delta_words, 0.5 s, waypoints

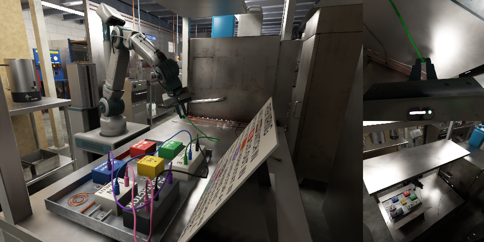R 9 213 844, 27 86 44, -95 32 -4, 11. Base. Camera 356, 0 28 96, 100 -1 0

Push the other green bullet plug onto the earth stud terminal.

R left 45 up 66 near 133 tipnear 27 ccw 8 tipright 7 close 11 B500500500
